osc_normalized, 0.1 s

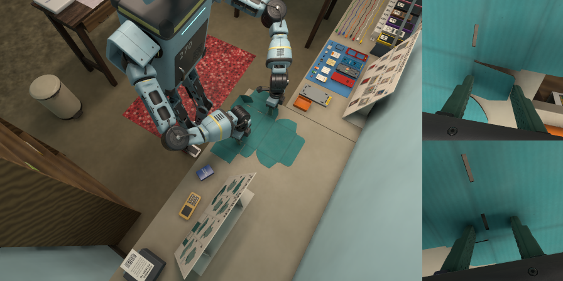R 457 -149 16, 17 -1 -99, 6 100 0, 50. L 520 81 31, 14 -5 -99, 6 100 -4, 53. Base. Camera 598 -639 1120, -23 33 -92, 86 52 -3

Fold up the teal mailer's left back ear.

[0.000, 0.000, 0.000, 0.000, 0.000, 0.000, 0.09, -0.003, -0.028, 0.045, 0.000, 0.000, 0.000, 0.09, 0.000, 0.000, 0.000]
